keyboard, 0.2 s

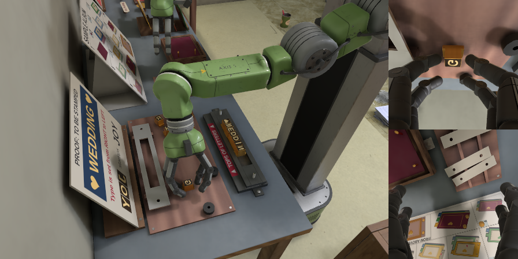R -92 484 878, 0 100 0, -2 0 -100, 126, tips 18 -74 147, 18 74 147, -18 74 147, -18 -74 147. L -3 601 383, 14 89 -43, 95 0 31, 32, tips 18 24 147, 18 -24 147, -18 -24 147, -18 23 147. Base. Camera 633, 1 72 69, 100 -1 0

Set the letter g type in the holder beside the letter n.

L> x11 thumb 0 -7 0 index 0 7 0 middle 0 5 0 ring 0 -5 0
